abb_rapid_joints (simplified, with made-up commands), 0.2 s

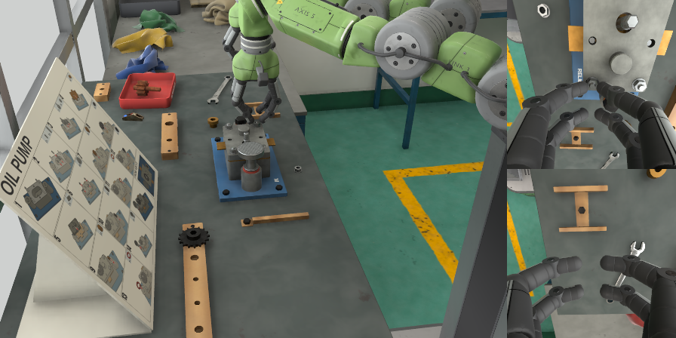R joints 33 -11 87 39 116 153 83, 445 -433 110, 0 0 -100, 100 1 0, 18, tips 18 -17 131, 18 17 130, -18 17 130, -18 -17 130. L joints -43 14 76 12 46 -121 -94, 461 -180 92, 0 -10 -100, 100 2 0, 9, tips 19 13 147, 18 -12 146, -18 -11 146, -18 12 147. Torso joints 815. Base. Camera 584 834 606, -10 -84 -54, -99 12 -2
T_ROB_R: MoveAbsJ [32.8,-11.5,86.7,39.4,116.1,152.5,82.6], v10, fine, tool0;
T_ROB_R: g_MoveTo 18.0;
T_ROB_R: Set_thumb [18.2,-17.0,130.9];
T_ROB_R: Set_index [18.4,17.0,130.3];
T_ROB_R: Set_middle [-18.4,17.1,130.5];
T_ROB_R: Set_ring [-18.4,-17.0,130.5];
T_ROB_L: MoveAbsJ [-42.9,14.1,76.0,12.1,45.5,-121.1,-93.6], v10, fine, tool0;
T_ROB_L: g_MoveTo 9.0;
T_ROB_L: Set_thumb [18.6,13.0,146.8];
T_ROB_L: Set_index [18.4,-11.9,146.5];
T_ROB_L: Set_middle [-18.4,-11.0,146.2];
T_ROB_L: Set_ring [-18.4,11.9,146.6];
Set_torso [815.0];
Set_base [0.0,0.0,0.0];

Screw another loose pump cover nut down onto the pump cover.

T_ROB_R: g_MoveTo 18.1;
T_ROB_R: Set_thumb [18.2,-17.3,130.8];
T_ROB_R: Set_index [18.4,16.5,130.4];
T_ROB_R: Set_middle [-18.4,16.6,130.7];
T_ROB_R: Set_ring [-18.4,-16.5,130.5];
T_ROB_L: MoveAbsJ [-43.3,13.8,78.8,8.1,40.6,-117.0,-66.5], v80, fine, tool0;
T_ROB_L: g_MoveTo 9.7;
T_ROB_L: Set_thumb [18.6,12.0,146.8];
T_ROB_L: Set_index [18.4,-12.3,146.3];
T_ROB_L: Set_middle [-18.4,-11.1,146.2];
T_ROB_L: Set_ring [-18.4,12.4,146.6];
Set_base [0.1,0.1,0.0];
